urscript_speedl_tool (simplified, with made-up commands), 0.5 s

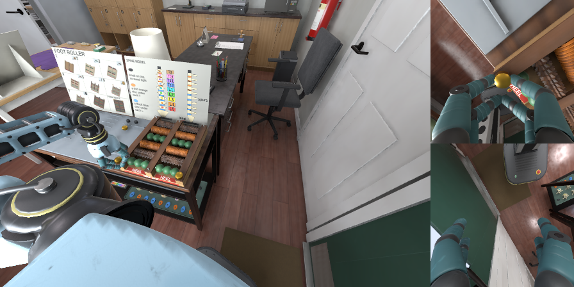R 397 286 -22, 0 100 0, -74 0 67, 112, tips 19 -66 131, 19 66 131, -19 66 131, -19 -66 131. L -361 477 323, 0 100 0, 80 0 60, 19, tips 19 18 131, 19 -17 131, -19 -7 127, -19 5 127. Base. Head 33 49. Camera 550, 0 75 66, 100 0 0

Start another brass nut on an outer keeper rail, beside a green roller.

right: speedl(in_tool([0.000, 0.000, 0.000, 0.00, 0.00, 0.00]), a=5)
right: rq_move(0)
right: set_thumb([0.000, 0.000, 0.000])
right: set_index([0.000, 0.000, 0.000])
right: set_middle([0.000, 0.000, 0.000])
right: set_ring([0.000, 0.000, 0.000])
left: speedl(in_tool([0.019, -0.030, 0.000, 0.01, -0.02, 2.11]), a=5)
left: rq_move(246)
left: set_thumb([0.000, 0.000, 0.000])
left: set_index([0.000, 0.000, 0.000])
left: set_middle([0.000, 0.000, 0.000])
left: set_ring([0.000, 0.000, 0.000])
set_base([0.000, 0.000, 0.000])
set_head([0.00, 0.00])
